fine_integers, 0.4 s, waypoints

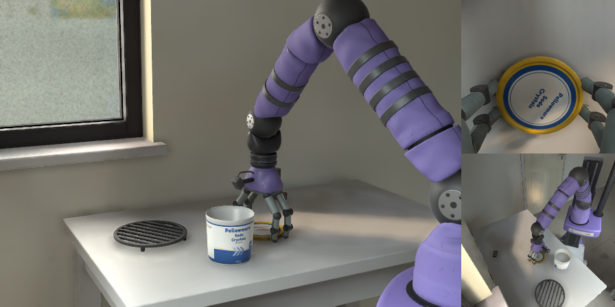R 506 -216 14, 0 0 -100, 94 -34 0, 94, tips 19 -53 147, 18 57 147, -18 58 147, -18 -54 146. Camera -22 1054 501, 42 -88 -22, -90 -43 1
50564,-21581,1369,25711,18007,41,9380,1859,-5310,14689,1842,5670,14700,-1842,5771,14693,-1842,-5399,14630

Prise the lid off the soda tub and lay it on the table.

50443,-21514,941,25757,18031,-4,9454,1862,-5422,14686,1842,5786,14698,-1842,5890,14690,-1842,-5492,14627
